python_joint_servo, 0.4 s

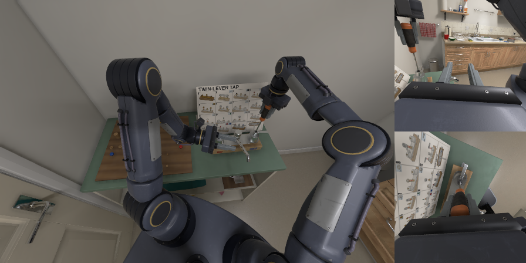R joints -13 56 24 44 -38 93 63, 608 -54 1117, 0 0 -100, -55 -83 0, 29. L joints -8 32 -22 129 89 79 -163, 391 37 1099, 23 -97 -5, -97 -23 0, 36. Torso joints 576. Base. Head 25 52. Camera 41 33 1583, 56 27 -79, 43 -90 0
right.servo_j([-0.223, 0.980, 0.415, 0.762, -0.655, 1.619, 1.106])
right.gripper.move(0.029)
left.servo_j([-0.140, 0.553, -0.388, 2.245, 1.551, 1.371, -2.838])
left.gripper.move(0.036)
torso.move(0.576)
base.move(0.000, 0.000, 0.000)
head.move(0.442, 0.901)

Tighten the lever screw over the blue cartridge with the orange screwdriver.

right.servo_j([-0.263, 0.976, 0.306, 0.758, -0.572, 1.594, 1.962])
right.gripper.move(0.000)
left.servo_j([-0.139, 0.556, -0.388, 2.245, 1.552, 1.372, -2.841])
torso.move(0.577)
